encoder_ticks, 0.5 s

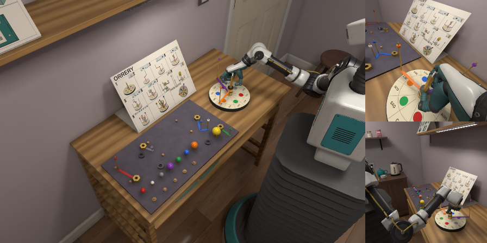R joints 15 38 102 62 -76 1, 491 -312 886, -10 36 -93, 96 26 0, 22, tips 16 21 107, 17 73 108, 6 44 73, -10 40 65, -21 39 59. Torso joints 353. Base. Camera 151 827 1902, 32 -58 -75, -87 -48 0
2215,2476,3204,2759,1183,2062,22,16,21,107,17,73,108,6,44,73,-10,40,65,-21,39,59,353,0,0,2048

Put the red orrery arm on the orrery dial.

2297,2566,3295,2838,1095,2192,22,17,21,107,16,72,108,6,44,74,-10,40,66,-21,39,59,353,0,0,2048
